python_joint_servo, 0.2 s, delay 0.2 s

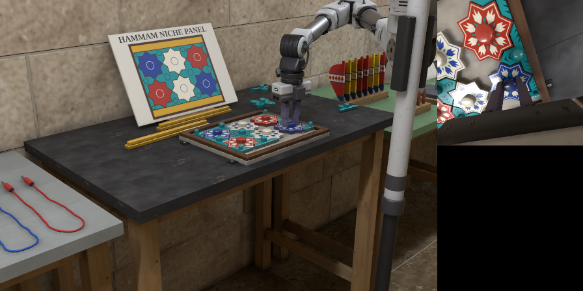R joints 24 103 -94 140 -86 78 -65, 463 224 37, 1 0 -100, -1 -100 0, 27. Torso joints 619. Base. Camera -694 1164 504, 81 -48 -34, -52 -85 -2
arm.servo_j([0.422, 1.793, -1.649, 2.439, -1.495, 1.353, -1.135])
arm.gripper.move(0.027)
torso.move(0.619)
base.move(0.000, 0.000, 0.000)

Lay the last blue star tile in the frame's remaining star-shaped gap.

arm.servo_j([0.429, 1.800, -1.629, 2.438, -1.476, 1.360, -1.143])
arm.gripper.move(0.038)
